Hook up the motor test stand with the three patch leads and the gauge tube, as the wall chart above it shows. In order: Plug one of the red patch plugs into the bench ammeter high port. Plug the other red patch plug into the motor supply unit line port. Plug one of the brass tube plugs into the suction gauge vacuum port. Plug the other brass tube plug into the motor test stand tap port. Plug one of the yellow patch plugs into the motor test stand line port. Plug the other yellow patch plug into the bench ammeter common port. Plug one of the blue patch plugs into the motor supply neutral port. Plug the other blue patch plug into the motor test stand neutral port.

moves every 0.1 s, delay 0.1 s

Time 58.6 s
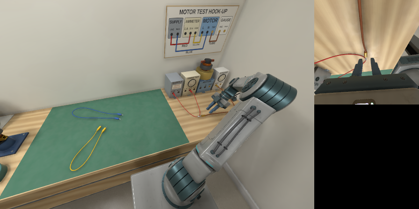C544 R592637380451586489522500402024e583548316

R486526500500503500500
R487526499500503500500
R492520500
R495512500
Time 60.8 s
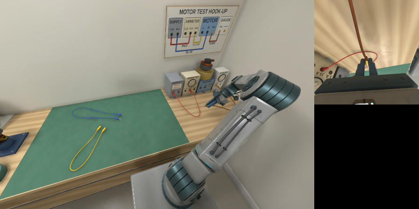C544 R593631390451586510490505401012e582545314

R529497541507531498500
R529497541507531497500
R529497540506531496500
R531496540505531495500
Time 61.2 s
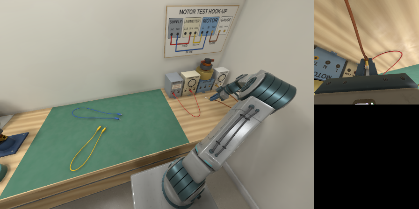C544 R604630407462586535450514414012e582547316

R531497539505531495500
R531497539505531494500
R531499539504531494500
R528503541503528494500
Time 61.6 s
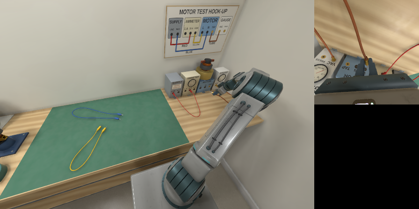C544 R616629422486584552421522443012e579549322

R524510540502523495500
R515517535502514496500
R507520527
R502517517
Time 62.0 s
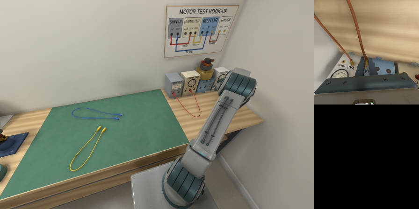C544 R626632438508583555408528471012e575556335

R501511510500501499500
R500505505
R499501502500500500500
hold
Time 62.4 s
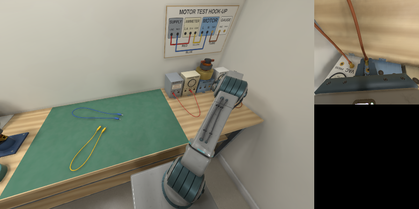C544 R626637443510583555408530473012e575561340

hold
hold
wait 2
R499500501
R498500503
